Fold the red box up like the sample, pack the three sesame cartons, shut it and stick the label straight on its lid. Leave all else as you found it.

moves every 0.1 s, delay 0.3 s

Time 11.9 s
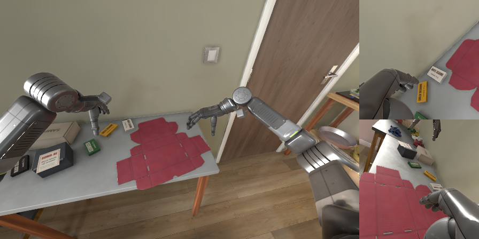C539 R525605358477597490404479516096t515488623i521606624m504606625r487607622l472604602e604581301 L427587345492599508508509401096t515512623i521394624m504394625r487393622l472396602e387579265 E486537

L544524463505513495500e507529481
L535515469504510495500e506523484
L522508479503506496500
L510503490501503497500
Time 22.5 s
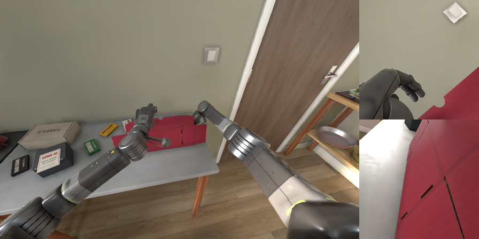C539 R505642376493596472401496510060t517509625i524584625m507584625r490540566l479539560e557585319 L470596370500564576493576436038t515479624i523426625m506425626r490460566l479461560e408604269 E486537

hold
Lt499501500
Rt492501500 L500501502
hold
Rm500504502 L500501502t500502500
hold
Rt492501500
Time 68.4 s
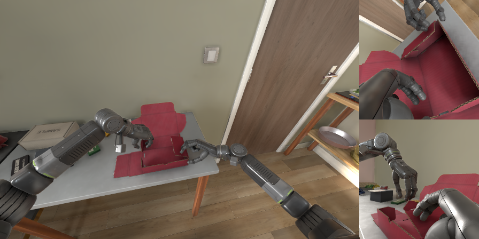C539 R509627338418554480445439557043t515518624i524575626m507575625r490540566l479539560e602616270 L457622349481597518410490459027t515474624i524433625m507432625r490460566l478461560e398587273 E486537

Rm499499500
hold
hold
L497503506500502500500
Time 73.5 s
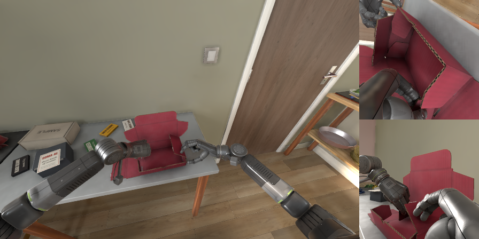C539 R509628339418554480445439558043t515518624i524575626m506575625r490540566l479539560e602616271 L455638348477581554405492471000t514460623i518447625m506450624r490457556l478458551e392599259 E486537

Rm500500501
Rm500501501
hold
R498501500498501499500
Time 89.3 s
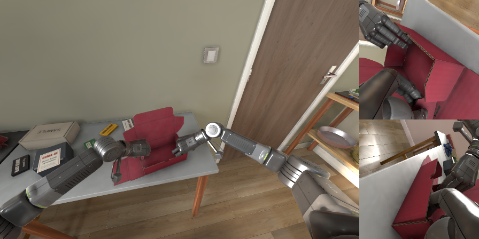C539 R503640353472590535411490455033t515522625i524572625m506570625r490539560l478539559e595596301 L454637348479585549404492472000t515460623i521446625m506451624r490457556l478458551e392597261 E486537

R498516497t500502500i500499500r500504518
R498514497
R498513497t499500500r499504517
R499508500t500502500r499503510
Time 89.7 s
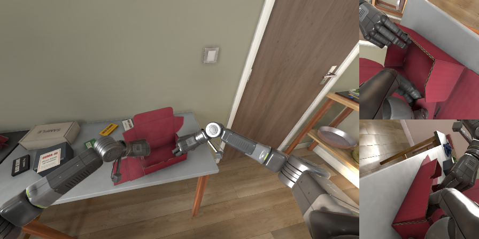C539 R504640353472589535411490455032t515523624i524570625m506570625r490539562l479539560e595596301 L454637348479585549404492472000t516460623i521446625m506451623r490457556l478458551e392597261 E486537

Rr499502507
Rt501504500r500501506
Rr500500504
Rt501505500r500499504
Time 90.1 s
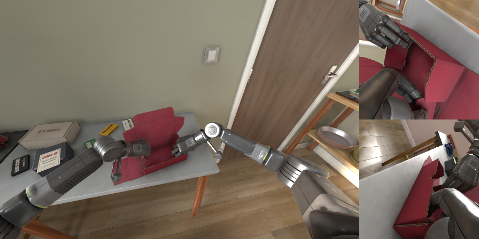C539 R503641352473590533411490455034t514521624i524570625m506570625r490543575l479539560e595596301 L455637348479585549404492472000t516460623i521446625m506451623r490457556l478458551e392597261 E486537

Ri497493500m498493500r500498500
Ri498494500m498488495
Rm499488495
Rt501505499i500499500m500488494
Ri500500501m501488494
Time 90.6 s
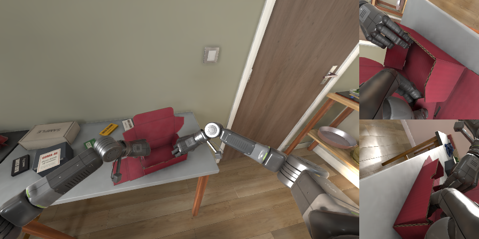C539 R503641352473590533411490455033t514521625i523570626m506569626r490543574l479539560e595596301 L455637348479585549404492472000t516460623i521446625m506451623r490457556l478458551e392597261 E486537

Ri499497500m501489493
Rm500489493
Ri499496500m500489493
Rm500491494
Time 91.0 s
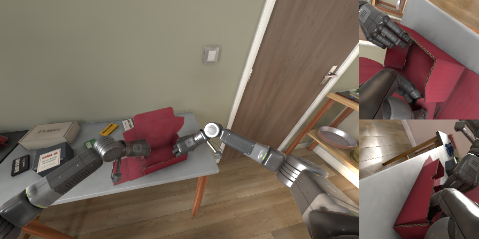C539 R503641352474591533411491455026t514521625i522566626m504557621r490542573l479539560e594596301 L455637348479585549404492472000t516460623i521446625m506451623r490457556l478458551e393597261 E486537

hold
hold
R502507499
R502510499
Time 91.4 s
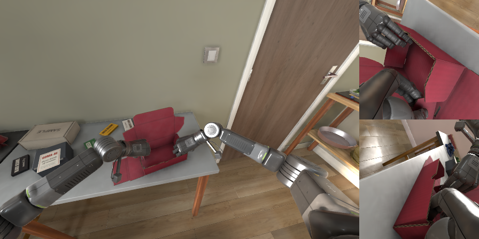C539 R503641352474591533411491455022t514520625i521562626m505552618r490542573l479539560e594596301 L455637348479585549404492472000t516460623i521446625m506451623r490457556l478458551e393597261 E486537

R502512499
R503513499
R503513499499500500500i500499500
Ri499498500
Ri499497500
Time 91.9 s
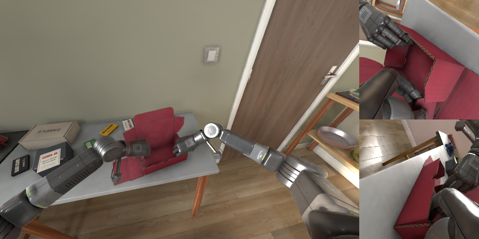C539 R503641352473591533411491455021t514520625i521562626m505551616r489542572l479539560e594596301 L455637348479585549404492472000t516460623i521446625m506451623r490457556l478458551e393597261 E486537

Ri499496500
hold
R502507499499501498500t501504500i504492499m502515510r501498495
R500498499501503495500t501511499i504494498m502512509e502492504
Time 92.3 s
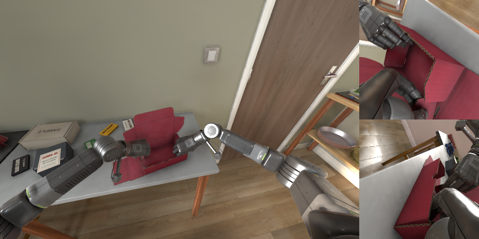C539 R503642353473590533411491455020t514520625i520560627m505550616r489542571l479539560e594597301 L455637348479585549404492472000t516460623i521446625m506451623r490457556l478458551e393597261 E486537

R499493499503504492500t502523495i501490496m501505505l500501498
R499491499504505490500t503534489i497485492m500491496r500500497l501500497
R499492499505506489500t503535487i496484492m499489494r500500497
R500495500505505490500t503535487i497483493m500490496r500500497l501500497
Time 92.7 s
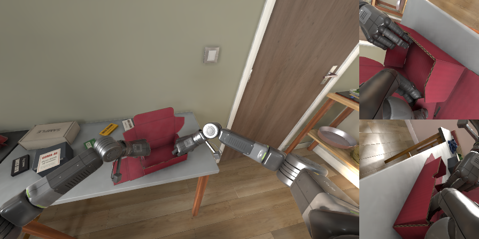C539 R503641352479591535410496457022t515521625i524555626m506561624r490540567l479539560e594595301 L455637348479585549404492472000t516460623i521446625m506451623r490457556l478458551e393597260 E486537

R500497500504504492500m500495499r500500497
R501499500502503495500t503532488m500497500l500500498
R502500499501501497500i497487494r500500497l500500498
R502501500t501532487r500500497l500500498
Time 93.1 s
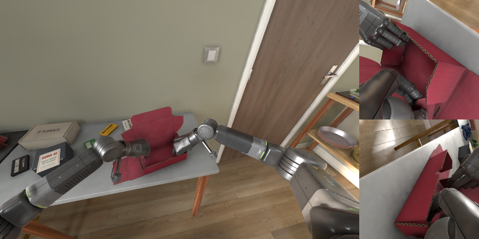C539 R504639353495591542408512464009t516527624i522551624m506551620r490541565l479539556e593591304 L455637348479585549404492472000t516460623i521446625m506452623r490457556l478458551e393597260 E486537

R502501500
Rm500497498r500500497l500501498
R502500500
hold
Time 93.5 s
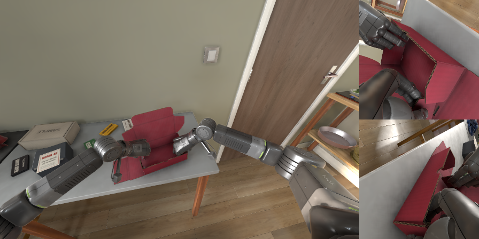C539 R504639353499590543407515465007t517528624i525550624m506550620r490542562l479539554e593591305 L455637348479585549404492472000t516460623i521446625m506451623r490457556l478458551e393597260 E486537

Rt500531487i495487494r500501497l500501499
hold
R501500499
Ri493487493r500500498l500501499
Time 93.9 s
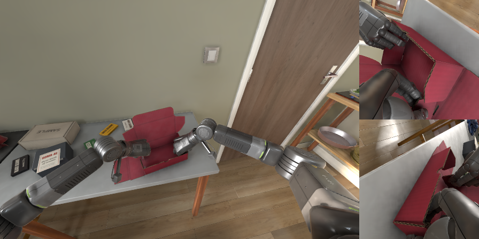C539 R505639353499590543407515465007t518528624i525550624m506550620r490542560l479540552e593591305 L455637348479585549404492472000t516460623i521446625m506451623r490457556l478458551e393597260 E486537

hold
hold
hold
hold
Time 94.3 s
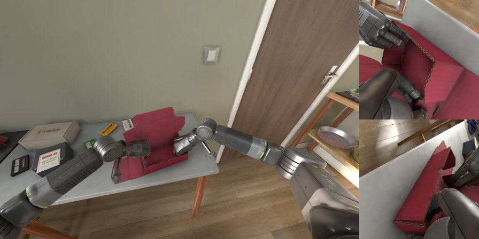C539 R505640353499590543407515466005t518529624i527548624m506549620r490544558l478541551e593591305 L455637348479585549404492472000t516460623i521446625m506451623r490457556l478458551e393597260 E486537

hold
Ri493487493m500499499r500500499
hold
R499499500501500500500
Ri497487494
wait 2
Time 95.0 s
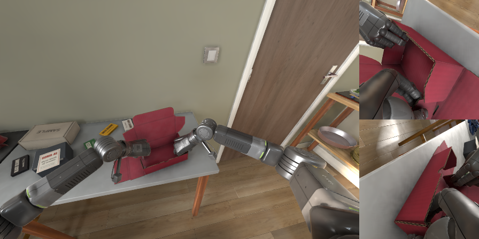C539 R505640353500590543408516465005t517529624i522549624m506550619r490544556l478542550e593591305 L455637348479585549404492472000t516460623i521446625m506451623r490457556l478458551e393597260 E486537

R499501499500501501500
R499504498501502501500
R499505498501503499500t501530488i498488494
R499505498502503497500i499489495
R499505499503502495500
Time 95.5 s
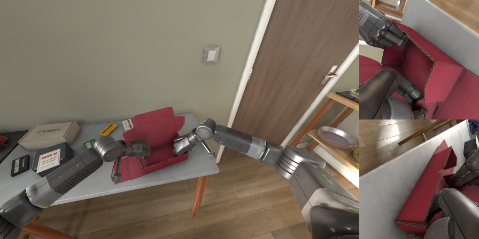C539 R505640353500590543407516466005t516530624i521549624m506550619r490544556l478542550e593591305 L455637348479585549404492472000t516460623i521446625m506451623r490457556l478458551e393597260 E486537

R499506499503502494500i500490496
R499507499503503493500i497489495
R500508499503503492500 Li500514493m498516490
R500507499503503493500t502531487i499492496
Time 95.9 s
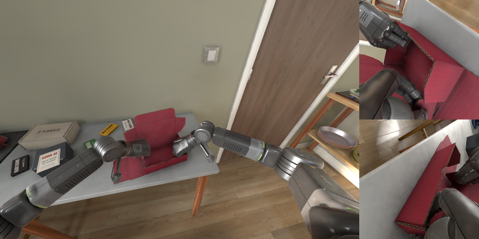C539 R505642353504589545407519470004t516530624i522549624m506550619r490544556l478542550e592592305 L455637348479585549404492472000t515460623i521446625m506451623r490457556l478458551e392597260 E486537

R500507500502503494500 Li499513494
R500507500502502495500i501493497 Li498510496m498515491
R501507499
Ri499492497m499498499
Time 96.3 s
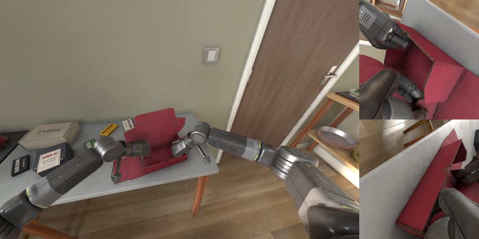C539 R504642353512587547407527474004t514529624i520548623m506549619r490544556l478542550e590592307 L454637348479585549404492472000t516461624i524447625m506451623r490457556l478458551e392597261 E486537

hold
hold
Rt500530487i498491496m500497498 L501502499t500485495i498505498m499508496
L500501499t499500500i499500500m500501500
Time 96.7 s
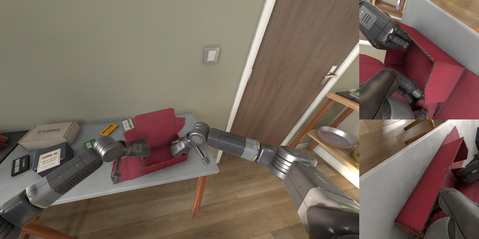C539 R504642353513586549407528475004t516529624i522548623m506550619r490544556l478542550e589592307 L454637348479585549404492472000t516461624i525446625m506451623r490457556l478458551e392597260 E486537

Lt500501500i500499500m500499500
L499500500t500501500i501498500m500498500
Lt500501500i501497500m500498500
Lt500502500i500497500m500497500
Lt500508499i500492500m500487500r500501504l500501501
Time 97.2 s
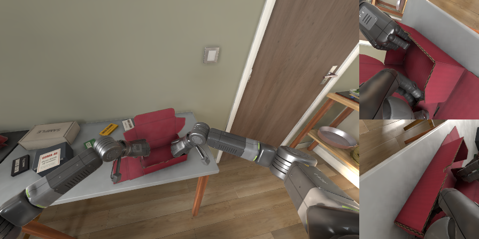C539 R504642353513586549407528476004t517529623i523547623m506549619r490544556l478542550e589592307 L455637348479585548404492472000t516463624i524445625m507451624r490457556l478458551e392597260 E486537

Lt499509500i499492500m500487501l501502505
Lt499507500m500489501r500502507l500501504
L500498499t499502500l500501503
L502491494r500500503l500500502
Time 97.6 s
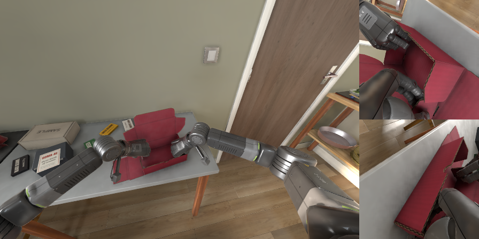C539 R504642353513586549407528476004t517529623i523547623m506549619r490544556l478542550e589592307 L454637348479585548404492472005t516465624i525443625m507448624r490457556l478459551e392597260 E486537

L505483489t500499500r500500502
L506474492498500499500r500500502l500500502
L508470501496499498500
Rt499531487i497492497 L517472513494499495500r500500502l500500502
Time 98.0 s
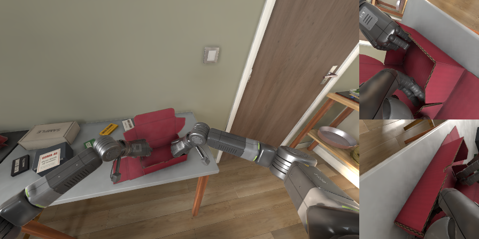C539 R504642353513586549407528476004t517529623i523547623m506549619r490544556l478542550e589592307 L455636347479585548404492472022t515472624i524435625m507435625r490459563l478460556e392597260 E486537

L528480522494498493500r500501501
L536487528495498492500e530494531
Ri499493497 L541493528496498492500l501500501e534496529
L543496525497498493500
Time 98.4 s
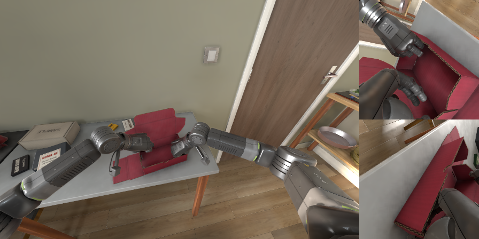C539 R504642353513586549407528476004t516529623i523547623m506549619r490544556l478542550e589592307 L459626347482588544404494472022t515472624i524435625m507435625r490459565l478460558e393593265 E486537

L545498521499498495500
L545499519500499497500
L545500518l500501501
L542500518
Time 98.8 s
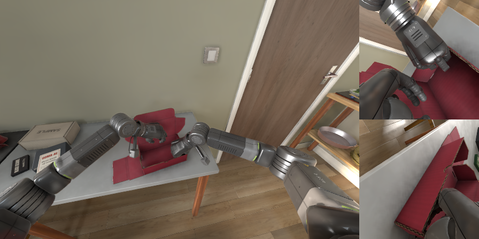C539 R504643353513586548407528475004t516529623i523547623m506549619r490544556l478542550e589592307 L475622358491592537405503469022t515472624i524435625m507435625r490460566l479460559e407591277 E486537

L538501516
L532504513
L526507510e526492509
L516506506e514493506
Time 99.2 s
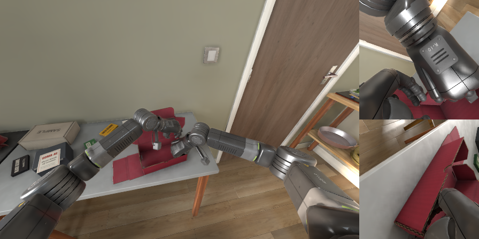C539 R504642353513586549407528476004t516529623i523548623m506549619r490544556l478542550e589592307 L493623366493593536405505468022t515472624i524435625m507435625r490460566l479461560e423590285 E486537

hold
hold
hold
hold
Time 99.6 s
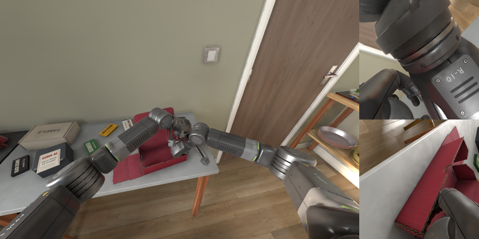C539 R504643353513586549407528476004t516529623i523548623m506549619r490544556l478542550e588592306 L505625370492593537405505468022t515472624i524435625m507435625r490460566l479461560e434587289 E486537

Rt498527490i498494498m500500501 L499502499
Rt497523492i498496499m500502501 L499505499
Rt496521493i499497499m500503502 L498507499
Rt497518494i499498500m500503502 L497507499
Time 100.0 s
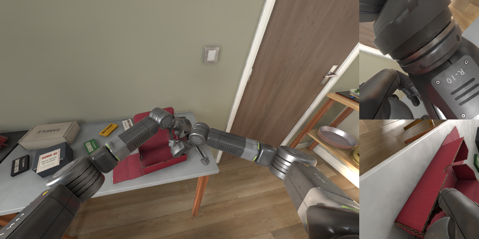C539 R504642353513586549407528476004t516529623i523548623m506549619r490544556l478542550e589592306 L505625370493593537405505468022t515472624i524435625m507435625r490460566l479461560e434587289 E486537

Rt500517495i500500501m500504503 L496508499
Rt500516495 L495509499t502504501
Rt500515496m500503501 L495509498t502506502
Ri501501501 L494509498t503508502
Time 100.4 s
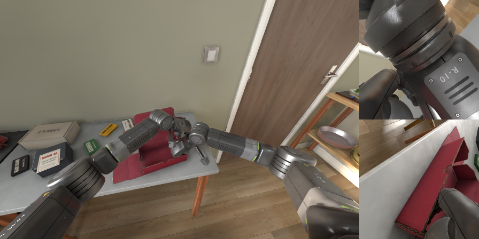C539 R504642353514586549407528476006t515529623i522548623m506552621r490544556l478542550e588592307 L505627370493593537405505468019t514469623i524435625m507435625r490460566l479461560e434588289 E486537

Rt500515496 L494510498t504510503
Rt500514496 L494510499t505512503
Lt506514504
Lt507516504
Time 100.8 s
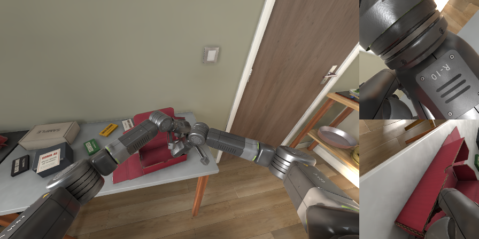C539 R504642353514586549407529475008t516528624i522547623m506555622r490544556l478542550e588592307 L504628370493592538405506469015t512465622i524435625m507435625r490460566l479461560e433589289 E486537

Lt507518504
Lt508519504
Lt509520504
Lt509521503
Lt509521503
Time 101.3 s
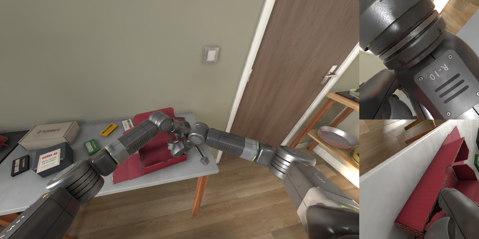C539 R503642353514586549407529476008t516528624i523548623m506556622r490544556l478542550e588592307 L504628370493592538405506469015t512465623i524435625m507435625r490460566l479461560e433589289 E486537

R503505500t500507498 L493510499t510522503
R503502500500500497500t500499500i500499500 Lt510522503
R503499500499499497500i500501500m500501500 Lt510522502
R505499501499499498500t500498500i500501499m500502500 Lt507518501
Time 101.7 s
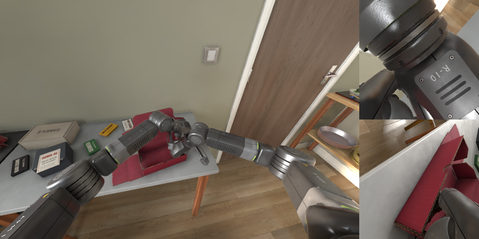C539 R503642353514586549407529475008t516529623i523548623m506556622r490544556l478542550e588592307 L504628370493592538405506469017t513467623i524435625m507435625r490460566l479461560e433589289 E486537

R507497501500499500500t500499500i499501499m500503500 Lt504513500
R507494500499499503500t501499500i499500499m500501500 Lt503509500
R507491499498498506500i499498499 Lt501505500
R506490498496496510500m500497499 Lt500501500
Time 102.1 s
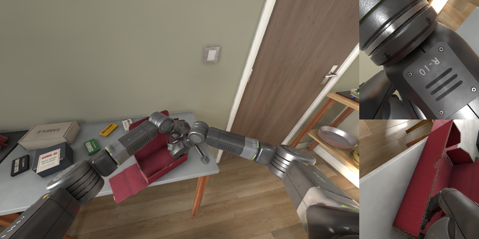C539 R503641352513587548408529473015t515525624i524552624m506558623r490544556l478542550e588591307 L504629370493593537405505469030t519480626i524435625m507435625r490460566l479461560e433589288 E486537

R506492499495494513500i499496499m499497498 Lt499498500
R505496500494493514500i499497499m499496498 Lt498495500
R503498501496495511500t501500500 Lt497493500
R500498500498498506500m500497499 Lt496493499
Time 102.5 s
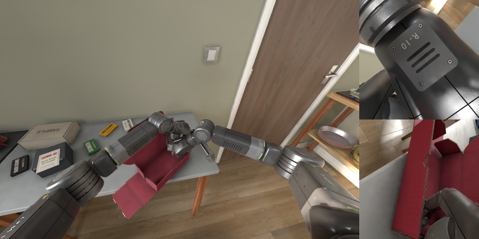C539 R505639351503590544407519468018t515524624i523553624m506562624r490544556l478542550e593590304 L503630369492593537405505468035t520485626i524435625m507435625r490460566l479461560e433590287 E486537

Ri500499499m500498499 Lt497493499
Lt497494499
Lt499496499
Rt501502499
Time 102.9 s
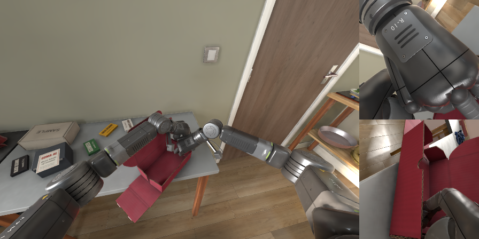C539 R506638351487591538408503461017t516524624i522551623m505559623r490544556l478542550e596591302 L503631369492593537405505468028t517478626i524435625m507435625r490460566l479461560e432590287 E486537

Ri500499500
Ri501503501m501504502r500499502l500499502
Rt499508499m501503502r500497509l501497509 L500494499
Rt500520496i499497499m500497500r500497507l501498506 L500486499
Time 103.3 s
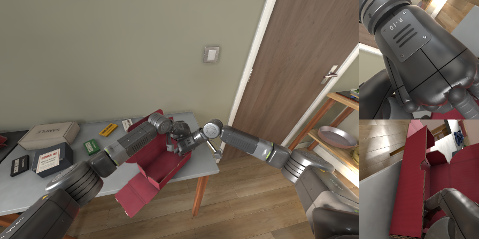C539 R506638351487591538408503461017t516523624i523552623m505559622r490544556l478542550e596591302 L503631369493593537405505468022t515472624i524435625m507435625r490460566l479461560e433590287 E486537

R500500499t502529491i497488495m500489496r500499502l501500502 L499479499
R500501499t502527491i497485493m499487494r500500497l501501498 L499478499
R500503499t501524491i497484493m499488495r500500497 L499483499
R499503498t499514496i498487495m500495498r500501497l500500498
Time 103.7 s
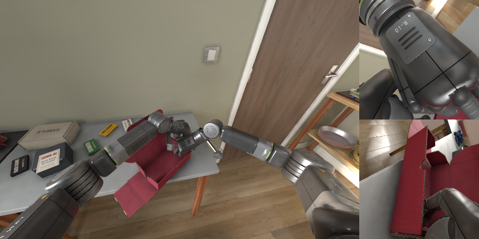C539 R506638351487591538408503461016t516527623i524555624m506561624r490541562l479539557e596591302 L503628369493593537405505468022t515472624i524435625m507435625r490460566l479461560e432589288 E486537

R499503498m500496499r500501497l500500498
R499503499t498516495i497487494l500500498
Rt499520493i496486493m500495498r499501498l500501498
Rt499523491i496485492m500494497r499501498
